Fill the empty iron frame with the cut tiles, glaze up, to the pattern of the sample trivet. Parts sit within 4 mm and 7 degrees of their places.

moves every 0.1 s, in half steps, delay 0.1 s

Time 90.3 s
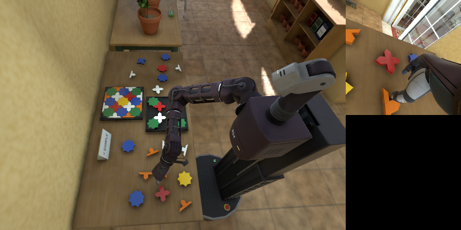C558 R500733299500600500442500419029t512510605i512568605m505537562r492534555l482533550e517680382

R506516443
R503512472
R502504489
hold
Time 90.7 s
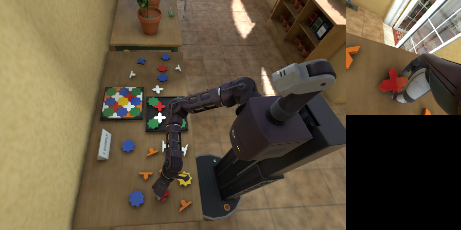C558 R501736288500600500443500418029t512510605i512568605m505537562r492534555l482533550e517683375

R502500499
hold
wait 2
R500502500
hold
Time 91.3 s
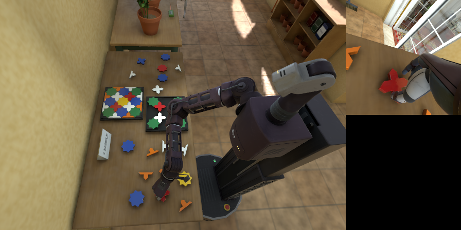C558 R501736288500600500443500418029t512510605i512568605m505537562r492534555l482533550e518683374

hold
R502500499
R502510499
R503520501501498502500t500505500i500495500
R504520499
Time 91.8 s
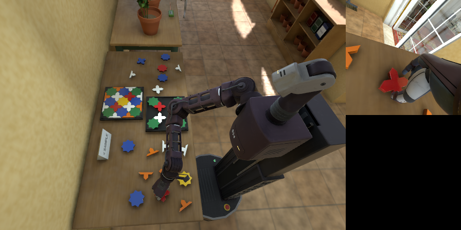C558 R501738288500600500443500418029t512510605i512568605m505537562r492534555l482533550e518684374

R502516499500500500500i500495500
Rt500504500i500496500
Rt501505499i501494499
Rt501511498i502488498m500500498r500500498l500500498
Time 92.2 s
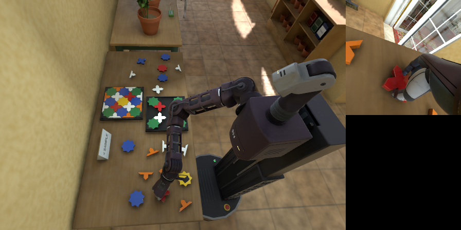C558 R501741288500600500443500418022t513515605i512563605m505537562r492534555l482533550e519685374

Rt501512498m500500497
R502498499t500512498i501488498r500500497
R502488499t501513498m500500497l501500498
R503476501t501512498r500500498
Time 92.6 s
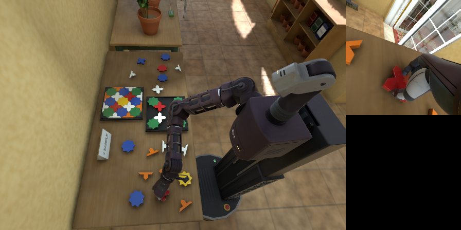C558 R501741288500600500443500418019t513517604i513561605m505537560r492534553l482533548e519685374

R503468512t501510498i501490498m500500497r500500498l501500498
R505466530t501508498i501491498r500500498l500500498
R509470561500502500500t500506499i500493499m500500497r499500498l500500498e497478562
R513476589502504499500t500507499r499500498
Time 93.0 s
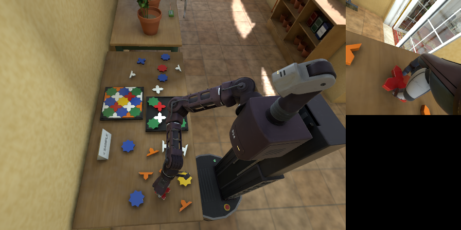C558 R501735292500600500443500418019t513517604i513561605m505537556r492534551l483533546e518683378

R515486607502504499500t501509499i501492499l500501499
R516496616500504500500t501510498i502490498m500501498r500501498l500501499
R519500617500504500500
R518500619502504499500t500509498l500501499e553462606
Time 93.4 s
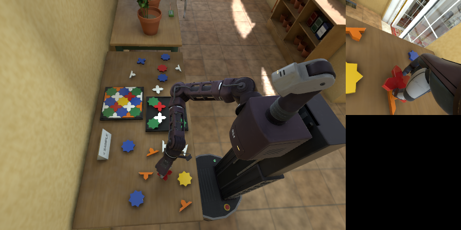C558 R504731317499600500440499420020t513517604i513561605m505537554r492534549l482534544e525677406

R517502618502504499500r500501499e556452600
R517502618500504500500t501512498i501489498l500501499
R518500619500504500500t501514497i501487497r500501499
R518500619502504499500
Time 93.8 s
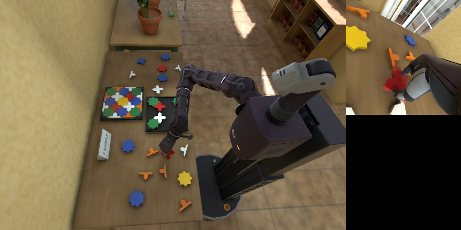C558 R507732341499600500438499422020t513517604i513561605m505538553r492535548l482535543e535669422

R518500615502504499500
R516500616502504499500t501512498i501488497
R516500619502504499500
R516500616499504498500t501511498
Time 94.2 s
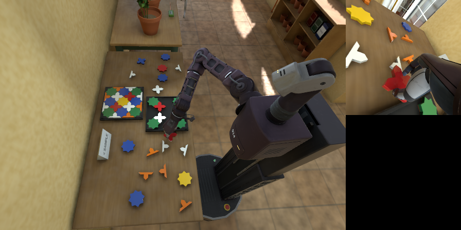C558 R511732371500600501435500424020t513517604i512561605m505538553r492536547l482535543e555652439

R515502607499504498500i502490498
R514506594t501511498
R510508570503502501500
R503506541501502502500t501512498
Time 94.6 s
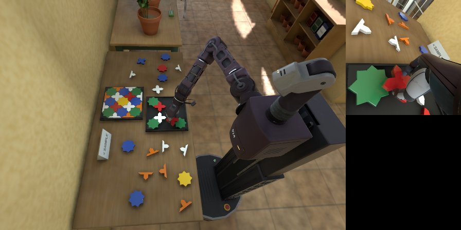C558 R514732393500600500433500425020t513517604i513560605m505538553r492536547l482535543e566643443

R502504518t501513497i501488497
Rt501514497
R501500497502500499500
Ri501487497
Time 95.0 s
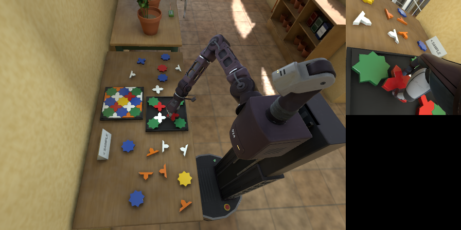C558 R514733398499600500433500426020t513517604i513561605m505538553r492536547l482535543e566643443

hold
hold
hold
R501500494
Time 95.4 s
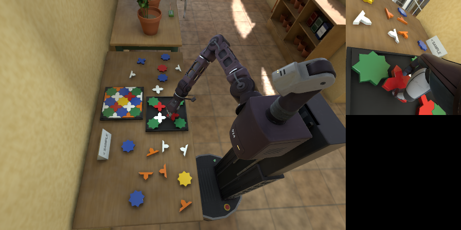C558 R514733398500600500433500426019t513517604i512561605m505538553r492536547l482535543e566643443

R502500492
Rt501512498i502488498
hold
hold
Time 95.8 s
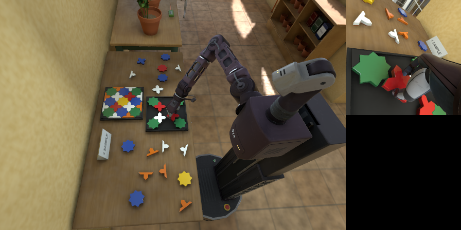C558 R514733397500600500433500426020t513517604i512561605m505538553r492536547l482535543e566643443

R501510497t501511498i501489498
R501520497500498500500t500509498i500492498
R504520495t500507499i500494499
R503514493t500505499i500495499m500500501r500500501l500500501
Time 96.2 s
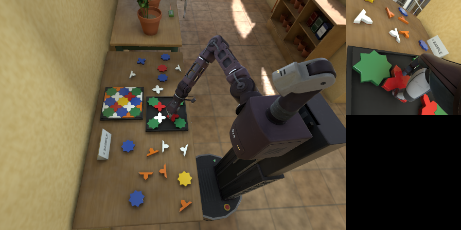C558 R514736397500600500433500425020t513517604i513561605m505538553r492536547l482535543e565644443

R505506492t500506499i501494499m500499502
R505502492t501505499i501495499m500500501
Rt500502500i500498500
Rt500499500i500501500m500501499r500500499l500500499
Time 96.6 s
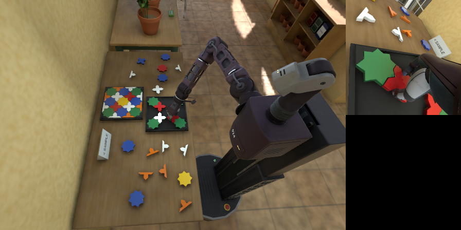C558 R515738396500600500434500425020t513517604i513561605m505537554r492536548l482535544e564645443

R501500497t500497500i500503500m500500499
Rt500495500i500505500
Rt500495500i500506500m500499503r500499503l500500502
Rt500497500i500504500m500500505l501498504
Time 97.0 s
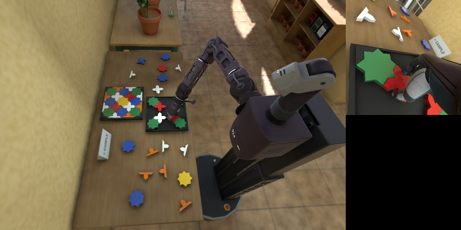C558 R515738396500600500434500425025t513514604i512564605m505538553r492535547l481535543e564645443

Ri500501500m500500505l501497504
Rm500500505r500499505l501499504
Rm500499504
Rm500499503l500500502
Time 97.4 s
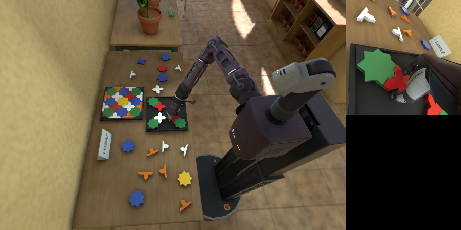C558 R515738396500600500434500425029t513511604i512568605m505537560r492534553l482533548e564645443

Rr500500502
Rm500500501l500500501
R502498496l500500501
R501488494
R501476497500502500500t500499500i500501500
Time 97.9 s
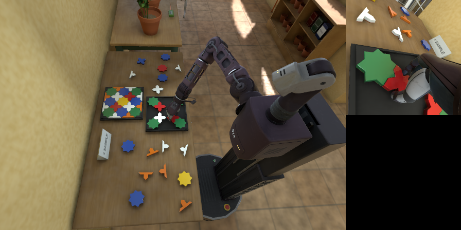C558 R515737396500600500434500425029t513511604i512567605m505536562r492534555l482533550e564645443

R495476508500508500500
R490482518500516500500
R482490538500530500500
R473496561500546500500
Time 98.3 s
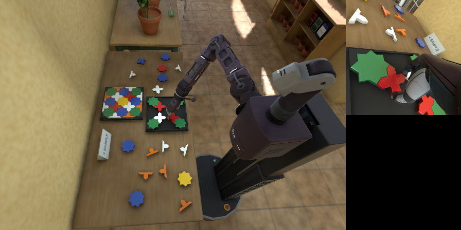C558 R513733401500600500424500435030t513510604i512568605m505536562r492534555l482533550e568642444

R468498571500556500500
R465498578500560500500
R463500582500562500500
R462500585500562500500
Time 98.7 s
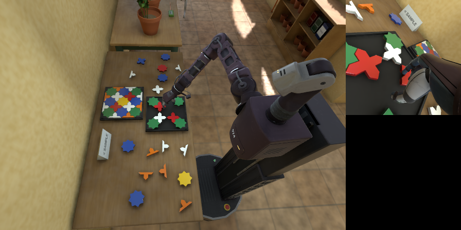C558 R505733418500600500404500473030t513510604i512568605m505536562r492534555l482533550e569641444

R462498585501562502500
R464498583503564501500
R463498582502564499500
R462500580500562500500
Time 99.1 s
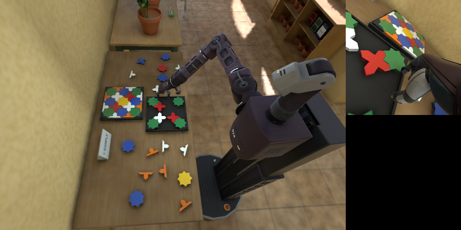C558 R497733437500600500402500520030t513510604i512568605m505536562r492534555l482533550e567642444

R465508575500558500500
R470514567502552499500
R478516548502538499500
R487514528501524502500e471508493
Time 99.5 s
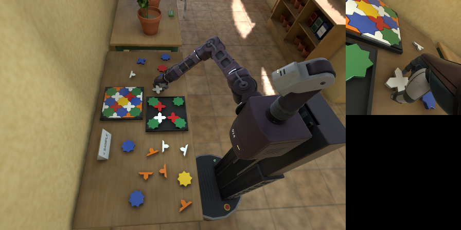C558 R490735451500600500415501552030t513510604i512568605m505536562r492534555l482533550e561645442

R493508512
hold
hold
hold
hold
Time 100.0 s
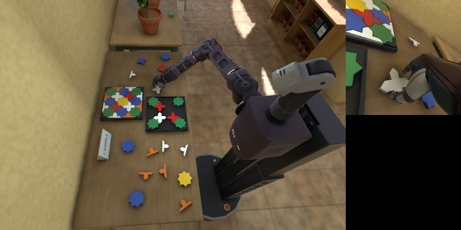C558 R489737454500600500419500558030t513510604i512568605m505536562r492534555l482533550e557646441

hold
R502498499
hold
R500498500
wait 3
R501510497502502499500
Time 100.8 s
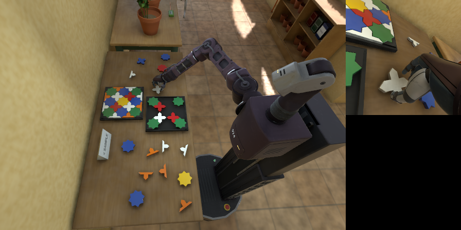C558 R489737454500600500419500558030t513510604i512568605m505536562r492534555l482533550e557646441

R501520497t500505500i500495500
R501520497
R501514497t500505500i500495500
R501506497t500504500i500496500
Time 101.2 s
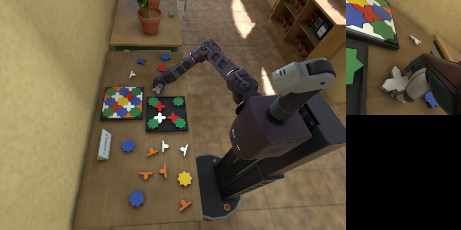C558 R489740454500600500419500559024t513514604i512564606m505536562r492534555l482533550e555648440

Rt500502500i500496500
Rt501512498i502487497m500500498r500500499l500500499
Rt502522495i503478494m500500497r500500497l501500498
Rt502526492i503475491
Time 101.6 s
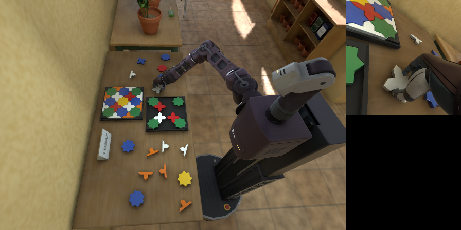C558 R489741454500600500419500559020t513516604i513561605m505536561r492534555l482533549e555648440

R502488499t502524493i503477493m500500497l501500498
R502474496m500500497r500500498l501500498
R509466485500502500500t501519495i503481495r500500498
R518464469t500514497i501485496m500500497r500500498l500500498
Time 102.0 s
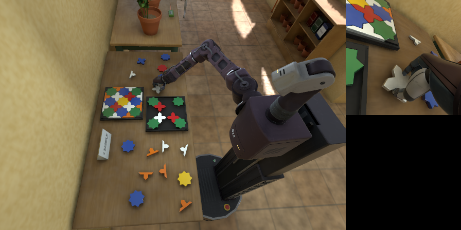C558 R489737453500600500419500559018t513518604i514560605m505537557r492534552l483533547e558646441

R536470445500504500500t500510498i500488497r500500498l500500498
R550478419500506500500t500507499i501491499m500500498r500500498
R561488403499508498500t500505499i501494499m500501498l500501499
R565498395499508498500t500504499i501495499m500501500r499501499
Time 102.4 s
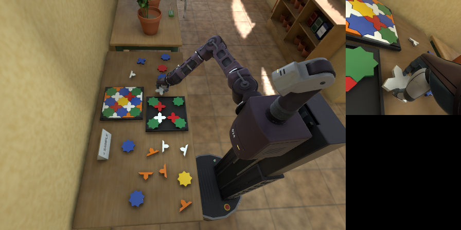C558 R498732440500600501421500562019t513517604i512561605m505537555r492533550l483533545e565643443

R561504400500508500500i501496499m500500501r499502500l500501500
R555508409499508498500t501504500m500500503r499501501l500500501
R542508432t501509499i501493499
R526508459500502500500t501515497i501487497m500500501
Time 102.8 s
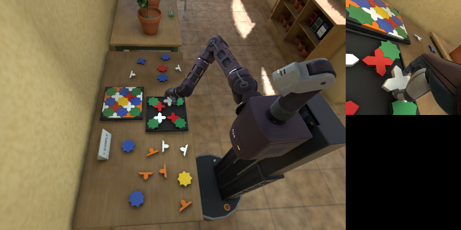C558 R511732420500600500425500566021t513516604i513561605m505537556r491535550l482534545e563645442

R511506481t501521495i502481495m500500499r500501499l500501499
Rt501518495i502482495m500500498r500501498
R501500497499500498500t501515497i503484497m500500498l500501498
Rt500511498i502488498m500500498r500501498
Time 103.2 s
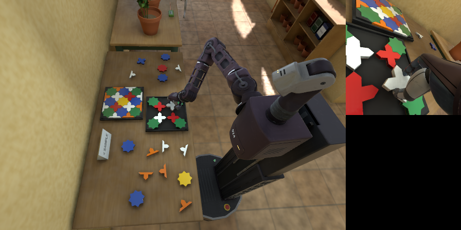C558 R513733416500600500426500567019t513518604i512560605m505537555r491535549l482535544e562646442

Rt501509498i502490498m500500498
R501500497t500506499i500493499
R501510497t500504499i500495499m500500501r500500501l501500501
R501518497t500504499i500496499m500500502r500499502l501499502
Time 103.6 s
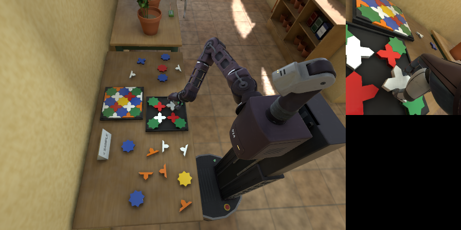C558 R513733416500600500426500567020t513517604i513560605m505537553r491536547l482535543e562646442

R503518501t500503500i501497500m500500503r500499503
R504514502t500503500m500500503r500499503l500499502
R504508502t500508499i501493499
R503504501t501507499m500500501r500500501
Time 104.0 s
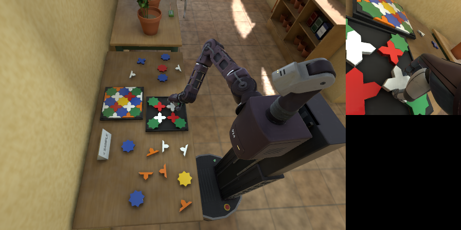C558 R514737417500600500426500567021t512516604i513561606m505537556r492535550l482534545e560648441

Rt500502500i500498500m500500499r500500499l500500499
R502500499t500498500i500502500
Rt500496500i500504500
Rt500494500i500506500
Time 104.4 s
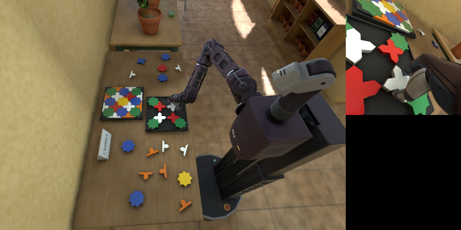C558 R514738417500600500426500567023t512514605i513563606m505537556r492535550l482534545e560648441

Rt500494500i500507500m500500503r500500502l500500501
Rt500498500i500504500m500499504r500500503l501499502
Rm500500505l501499503
Ri500499500
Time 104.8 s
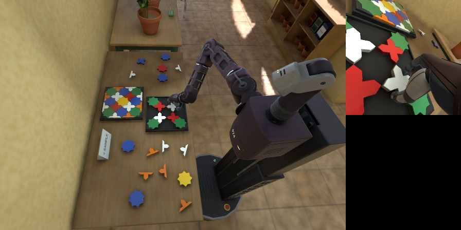C558 R514738417500600500426500567030t512510605i513568606m505536560r492534553l482533547e560648441

Rt500501500m500500502r500500502
Rl500500501
Rl500500501
Rr500500501l500500501
R499498498l500500501
R499486498r500499501
R499476496500498500500t500494500i500506500
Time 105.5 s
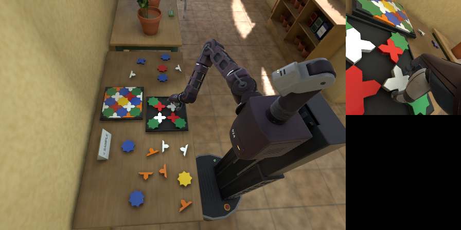C558 R514737417500600500426500567028t512511605i513567606m505536562r492534555l482532549e561647442

R501476483500492500500t500487500i500514500
R497480466500484500500
R492488436500468500500
R489496407500454500500i500502499e463516488
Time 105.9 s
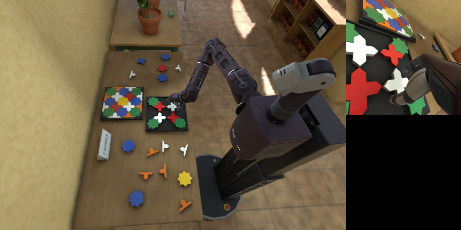C558 R514733414500600500422500562044t512501605i512579606m505536562r492533556l482532550e562646442

R490500390500444500500e450520482
R494500377500438500500e445524478
R499500374500438500500e441528472
R502500372498438501500e437528465
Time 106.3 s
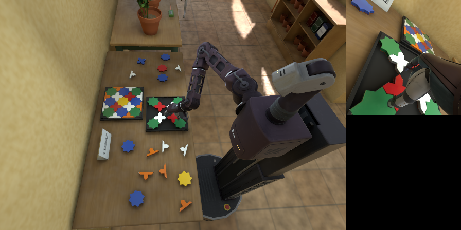C558 R512733390500600501403500526048t512498605i512581605m505536562r492533556l482532550e551651438

R507500371498436501500e434528457
R511500374499436498500e432524451
R517500372499436498500e431526442
R519500373500438500500e427522433
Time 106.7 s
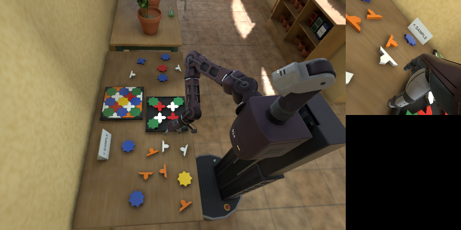C558 R514733363500600501403500478048t512498605i512581605m505536562r492533556l482532550e536657428

R524498372500436500500e428518423
R528498374499436498500e432510418
R533500378497438499500e435504408
R536500383498438501500e442500400
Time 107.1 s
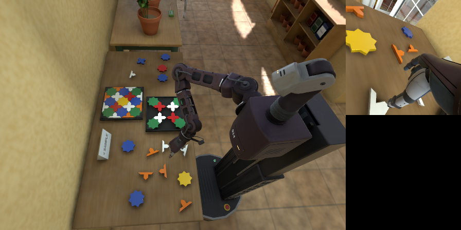C558 R520733332500600501428500430048t512498605i512581605m505536562r492533556l482532550e517662405

R536506390500442500500e450498401
R534512406499448498500e464498409
R526514433499462498500e478500430
R518516457500478500500e489504454
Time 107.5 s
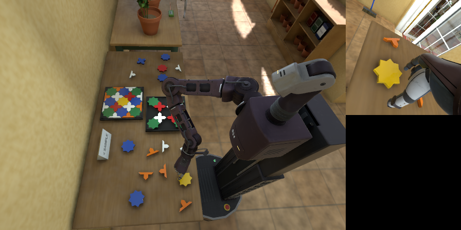C558 R528735310500600500463500407048t512498605i512581605m505536562r492533556l482532550e508661385

R509510480500490500500
hold
hold
hold
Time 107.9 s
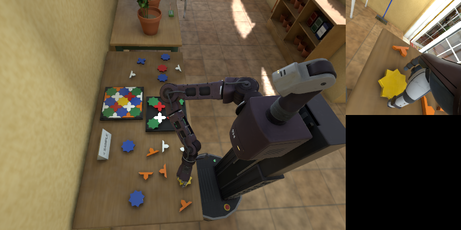C558 R529736306500600501470501405048t512498605i512581605m505536562r492533556l482532550e508662382

R502510499
R503520501t500505500i500494500
R503520501
R502514499i500494500
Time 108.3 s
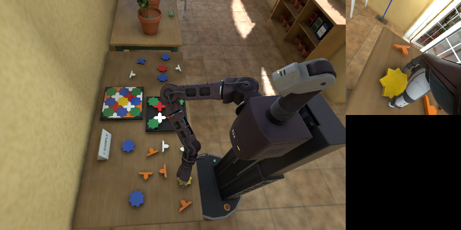C558 R529739306500600500470500405047t512499605i512580605m505536562r492533556l482532550e509664382

Rt500504500i500496500
R501502497i500495500
Rt501513500i501486500m500500498r500500498l500501499
Rt501524498i502476498m500500497l501500498
R500498500t502529497i503472496r500500497
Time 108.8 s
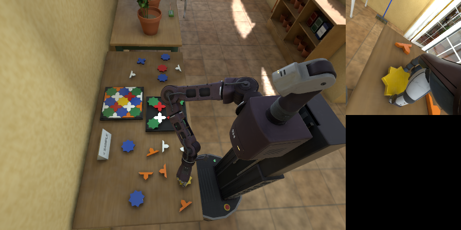C558 R529741306500600500470500405039t513504605i513574605m505536562r492533555l482533549e509665382

R502488499t501526497i502475497m500500497l501500498
R502476499t501525497r500500498l500500498
R498468511500506500500t502523497i501477497m500500497r500500498
R494466528500514500500i501477497r500500498l500500498
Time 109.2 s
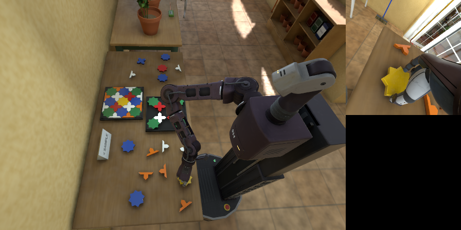C558 R529737307500600500469500405037t512505605i513573605m505537558r492533552l482533547e509662384

R487470554500524500500t502521498i501478498m500500497r500500498e511482560
R480476580500532500500t501518498i501481498r500500498l500501498e525484586
R478486598500538500500t500515499i501484499m500500498r500500498e542490601
R476496606500540500500t500513499i501486499m500501498r500501498e556490607
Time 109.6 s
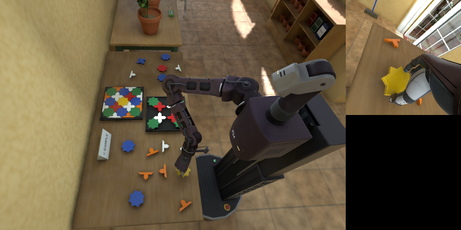C558 R525731321500600500450500413037t513505605i512573605m505537554r492533550l482533544e514659402

R476500606500538500500t500511500i501489500l500501499e574496609
R477500608500534500500t500509500i501490500
R476500609501532502500t500508500i501491500r500501499
R476500609503530501500t500511500i501489500
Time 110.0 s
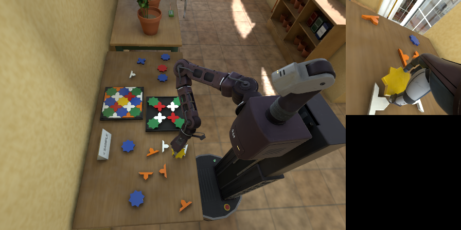C558 R520731345500600499429500430039t513504604i513573605m505538553r492534548l482534543e531656424

R474500610502528499500t501515499i501486499
R473500608500524500500t501516499i501484499r499501499
R473500608501520502500t501517499
R474500610501518502500t501514500i501486499
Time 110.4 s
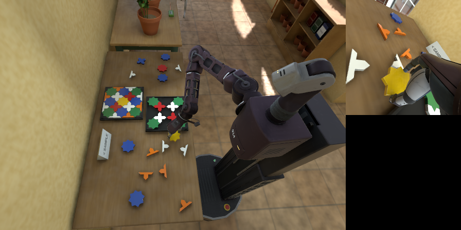C558 R513731370500600500416500446038t513504604i513573605m505538553r492535547l482535543e550649438

R475498607500516500500t500512500i500488499r500501500
R475498607502512499500t500511500i500489500
R477502601502510499500
R479506588501508502500t500511500i501490500
